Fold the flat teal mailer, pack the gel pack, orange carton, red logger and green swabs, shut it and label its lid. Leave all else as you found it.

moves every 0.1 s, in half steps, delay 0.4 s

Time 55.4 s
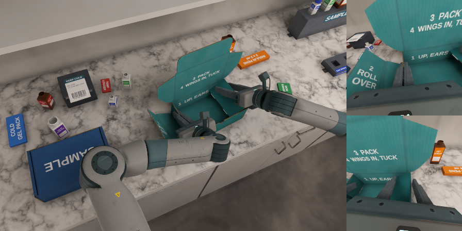C559 R562702404450556566585520549058e677679337 L515707376458551575587500549002e467648297

R529524515
R525514514
hold
hold
hold
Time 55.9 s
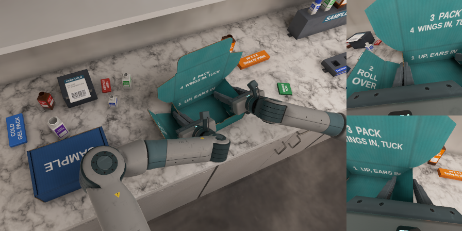C559 R563709405459558571587501550058e673679338 L515707376458551575587500549002e467648297

R502504501500502500460
R502506501500502500460
R503506503501502498461
hold
R497498497
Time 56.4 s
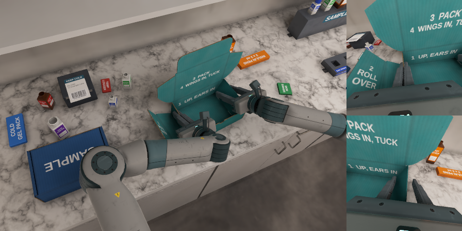C559 R566710407459558570587501550058e675679337 L515707376458551575587500549002e467648297

R497496497
R497494497
hold
R497504497
R497514497
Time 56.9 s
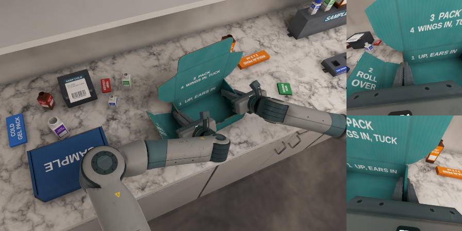C559 R566711407459558570587500550010e676679337 L515707376458551575587500548002e467648297

R497524497
R495532496
R495542496
R495548496
R495548496
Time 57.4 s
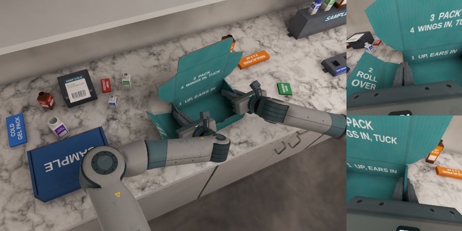C559 R567711407459558571587500550009e676680337 L515707376458551575587500548002e467648297

hold
hold
hold
hold
R493516502508500507495 L498502496498500499528
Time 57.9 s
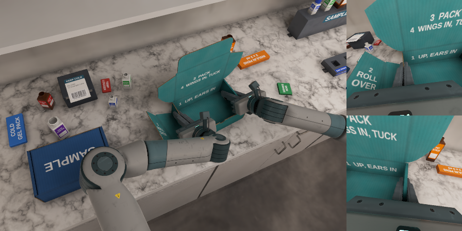C559 R567713407460560569587500550010e675680337 L515707376458551575588500548002e467648297

R493504502508500507495 L498488496
R495500503509502505495 L498456493496498499500e500468497
L499416492495498496500e498444493
L490394481497496495500e482430481
L476388473501498493500e462432467
L451394462507498492500e440442450
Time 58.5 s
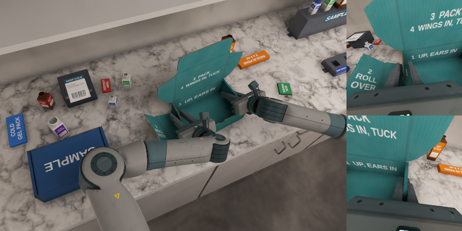C559 R567714406460561568586500550009e675680337 L515707375459552575588500548030e467649297

L429404457511498491500e422452434
L410422451512500489500
L399440449509500487500
L389464448505500486500e389500393
L386488448500500484500e396508388
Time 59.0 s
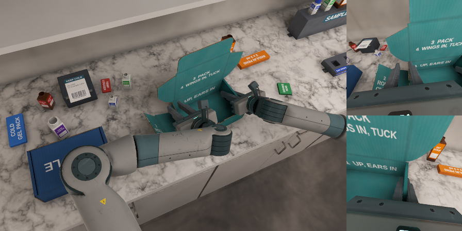C559 R566713407460560569587500550009e675680337 L511687371460554574587497550030e462636292

L396520454498500485500
L415548463499500486500
L441584473499500489500
L465604482502500491500e467570465
Re500508497 L482584490e483556483
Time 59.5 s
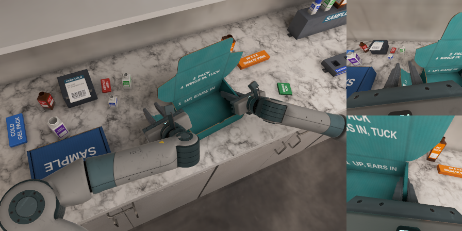C559 R566713407460560569587500550009e675680337 L488678360466555576586485549030e437633268

L494548495
hold
hold
hold
hold
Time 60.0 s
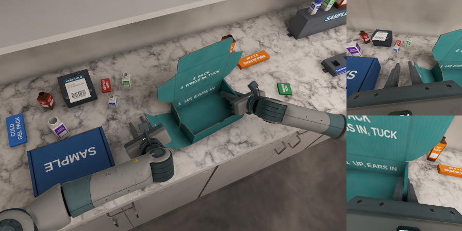C559 R566713407460560569587500550009e675680337 L480694357469556577585480549030e430644260

hold
hold
L500498500
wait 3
L510510504506500487528
L521518510513500476500
L538516520516500469500
L556506530519500469500e507536517
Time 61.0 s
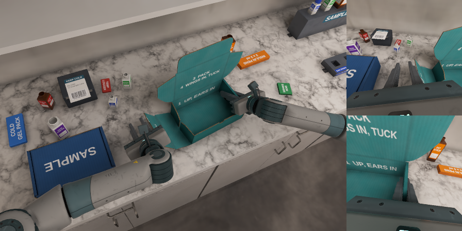C559 R566713407460560569587500550009e675680337 L480695357469556577585480549030e430645260

L568498538519500469500
L574498540521500467500
R497506500505500504500 L578500542522502463500
L574500540523502462500e522556527
L572502539520502465500e526552531
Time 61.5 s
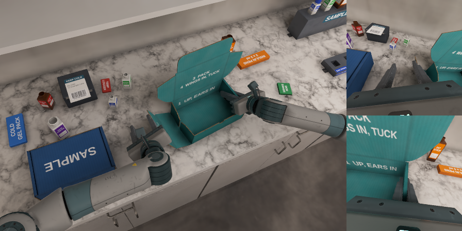C559 R566713407460560569587500550009e675680337 L484697360477554581581464547058e429650260

L572504539517502472500e531542538
L574506540510502482500
L572506539
L569504537499500504500
L562504533492500515500e561484570
